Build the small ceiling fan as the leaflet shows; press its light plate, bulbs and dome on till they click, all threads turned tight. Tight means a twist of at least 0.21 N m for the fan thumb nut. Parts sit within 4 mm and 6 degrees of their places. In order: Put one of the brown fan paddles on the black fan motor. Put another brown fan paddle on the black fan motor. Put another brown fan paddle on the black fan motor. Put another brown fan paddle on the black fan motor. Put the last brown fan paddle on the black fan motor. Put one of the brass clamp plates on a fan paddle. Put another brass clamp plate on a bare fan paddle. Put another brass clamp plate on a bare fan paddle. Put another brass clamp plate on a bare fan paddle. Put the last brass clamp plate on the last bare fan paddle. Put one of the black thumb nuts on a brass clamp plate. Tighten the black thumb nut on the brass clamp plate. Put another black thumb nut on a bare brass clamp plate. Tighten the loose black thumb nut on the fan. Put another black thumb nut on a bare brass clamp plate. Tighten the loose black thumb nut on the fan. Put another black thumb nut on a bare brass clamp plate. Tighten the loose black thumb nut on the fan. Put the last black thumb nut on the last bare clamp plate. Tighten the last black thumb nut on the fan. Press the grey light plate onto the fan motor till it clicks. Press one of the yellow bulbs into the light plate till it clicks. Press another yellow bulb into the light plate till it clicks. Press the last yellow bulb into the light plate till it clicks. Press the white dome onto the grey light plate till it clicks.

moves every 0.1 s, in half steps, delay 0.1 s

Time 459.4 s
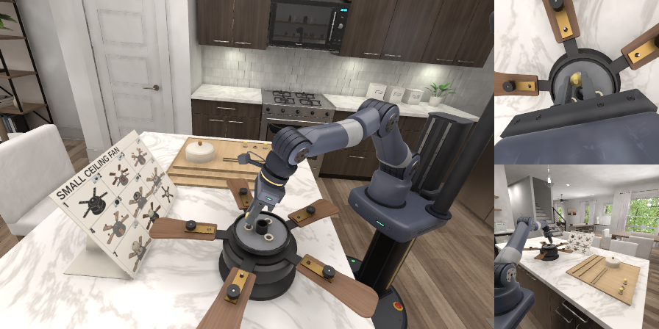C528 R507610379466594502506500600021e598548426

R501510503
R501506503
R501504503
hold
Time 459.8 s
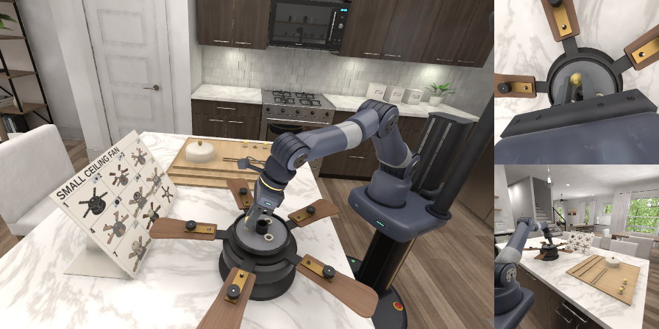C528 R507613380466594502506500600021e598548426

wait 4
R501512503
R501520503
R501526503
R501530503
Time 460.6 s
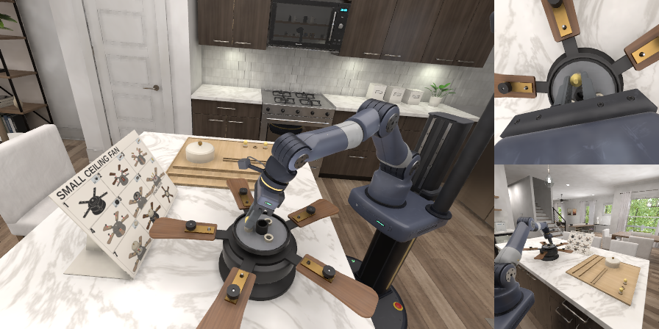C528 R508613379465594501506501600021e598548426

R501534503
R501536503
hold
hold
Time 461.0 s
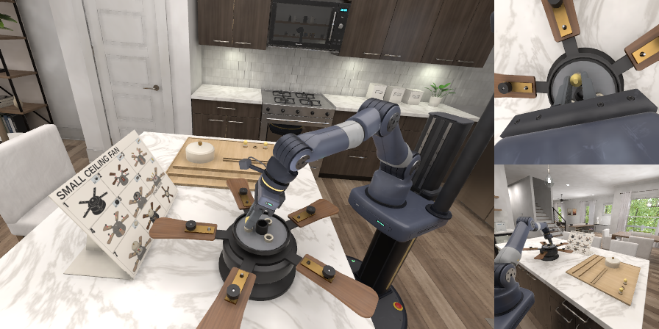C528 R508613379464593501506501600021e598548426

hold
R501528503
R501518503
R501512503
R501506503
R501502503
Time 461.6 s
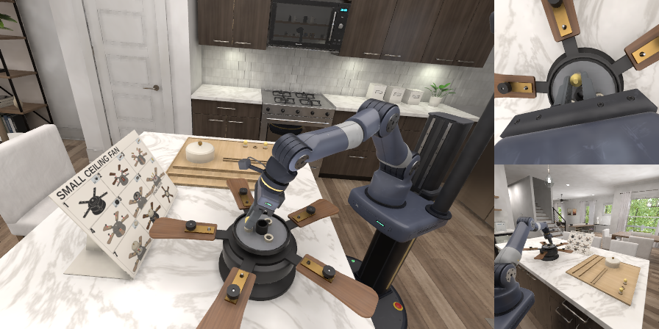C528 R507613379465594501506501600021e598548426

R501500503
R501498503
R501496503
hold
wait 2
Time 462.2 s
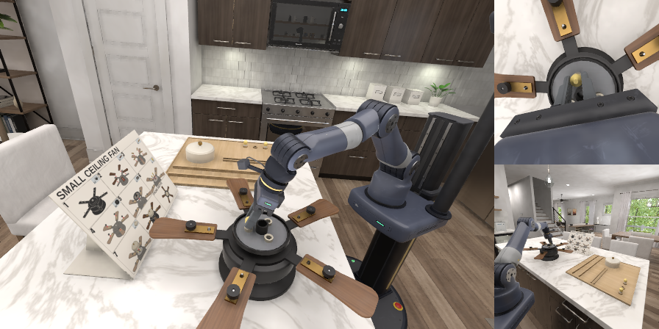C528 R507613379466594502506501600021e598548426

hold
hold
R501496503500498500513
hold
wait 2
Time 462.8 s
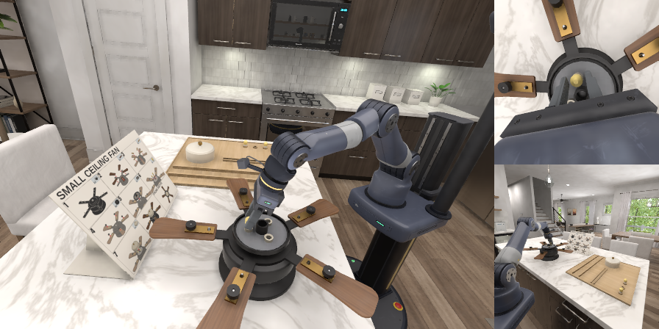C528 R507613380466594501505501600034e598548426

R501484503
R501458503
R502444522500502500509
R503450557502506501500
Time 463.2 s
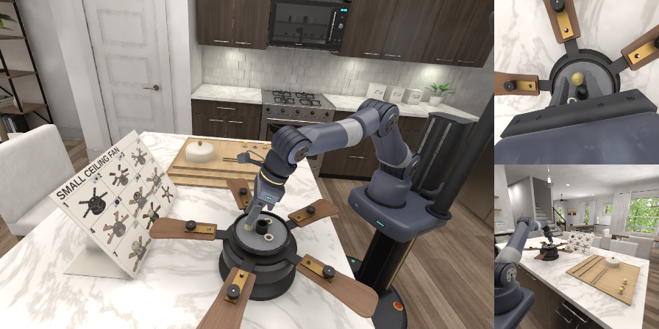C528 R507607380466594501505500600034e598548426

R499470593502510501500
R499494618500512500500
R499512634500514500500
R500518637502516501500
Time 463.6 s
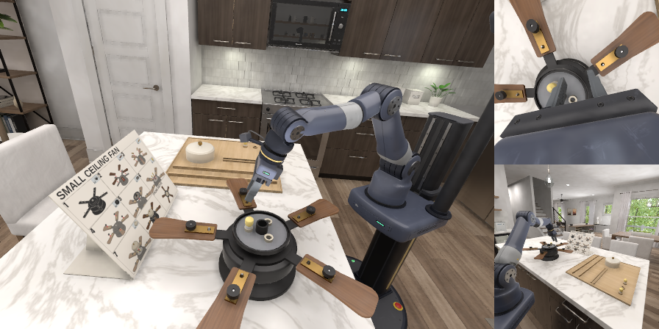C528 R507603401466594505513500599043e602538435

R499520634502514501500
R498520632502514501500
R499520634502514501500
R499520634502514501500
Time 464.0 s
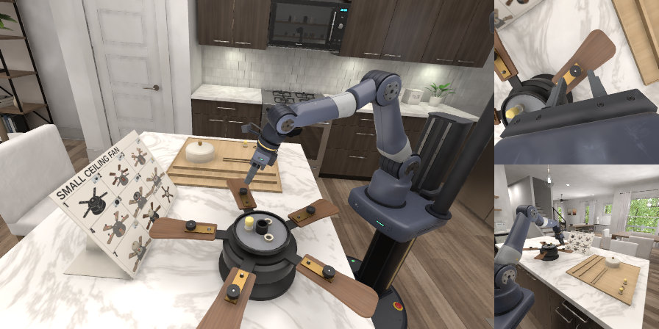C528 R507608430466593509524499597043e605530448

R500518632502514501500
R499518634502514501500
R498520632502514501500
R497522633504514502500
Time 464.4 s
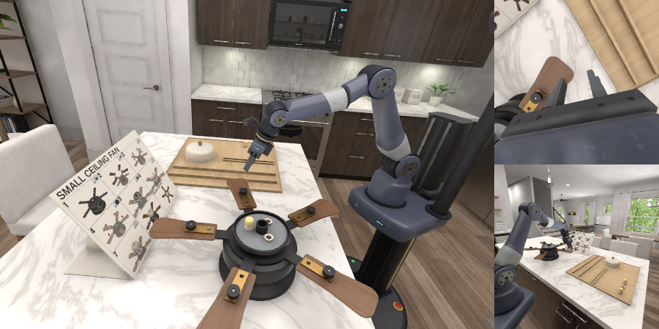C528 R507612459466593514534498594043e606527459

R498522632503514504500
R500522632501516503500
R498522632501514503500
R497524633503514504500
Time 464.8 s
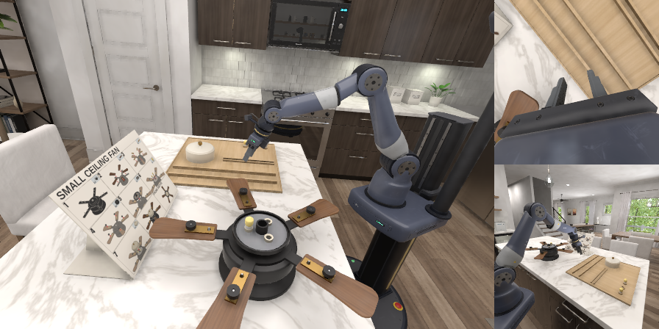C528 R507617488467592518544498590043e605528470

R498522632503514504500
R499522630503514504500
R498522632503514504500
R497522631503514504500
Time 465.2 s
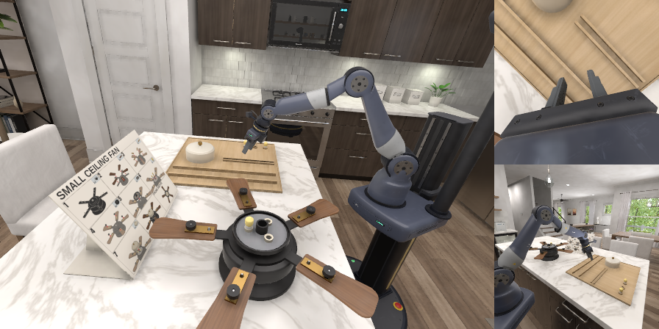C528 R508623517466591523553498585043e602532482

R497522633503514504500
R497524633503514504500
R498524632503514504500
R498522632503514504500
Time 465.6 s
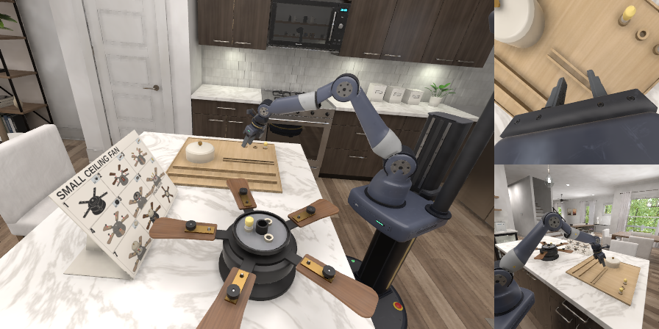C528 R507628546467590527561499579043e598540495

R497520631502514505500
R497522626502512505500
R498520615503512504500
R499516598503510504500
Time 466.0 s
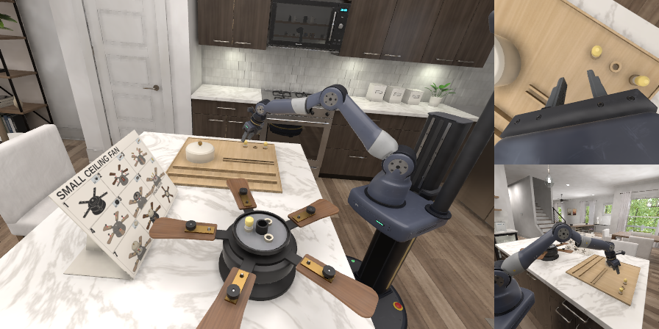C528 R507633574467589531569500573043e594553509

R500512575503508504500
R500506550501506503500
R501502530
hold
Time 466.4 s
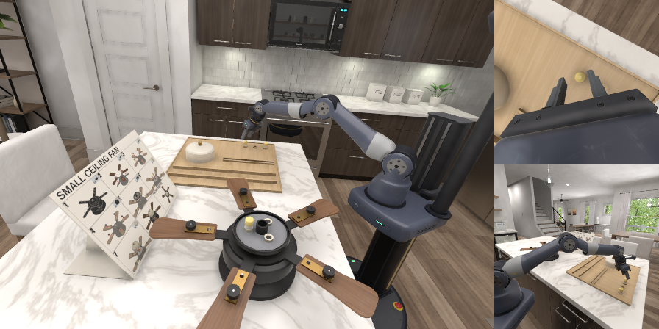C528 R507636589468589533573501569043e592565518

R502498501502500501500
hold
hold
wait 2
R503498495
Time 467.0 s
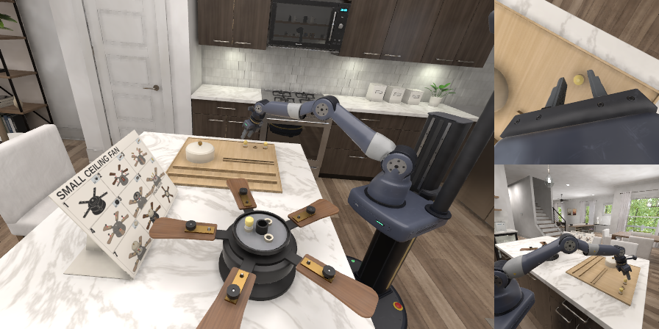C528 R507636590467588534573501569043e592566519

hold
hold
R501498498
hold
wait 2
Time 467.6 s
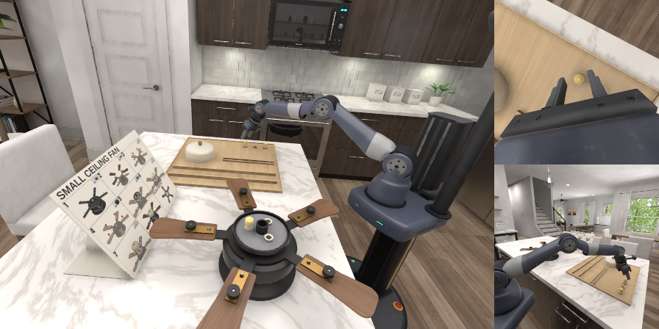C528 R507636589467588534573501569043e592566518

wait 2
R503508499
R504520500
R504528500500502500500
R503526499
R502522496
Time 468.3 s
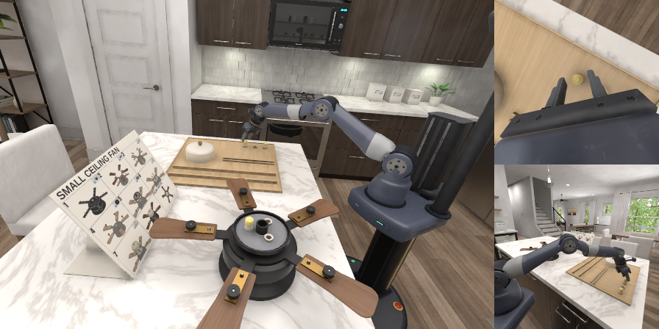C528 R508640590468588534573501568043e592567519

R501516498
R501510498
R501506498
hold
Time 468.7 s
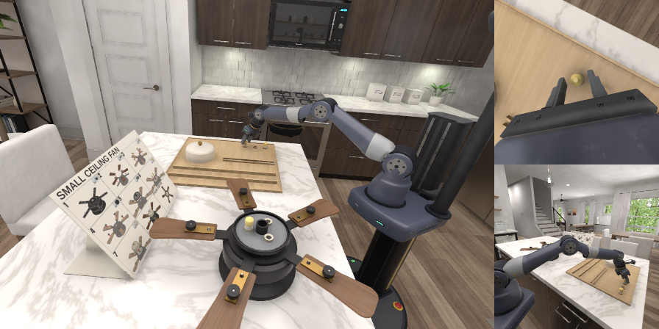C528 R508644590468588534573500568043e591569519

R503500499
R503498499500500500471
hold
hold
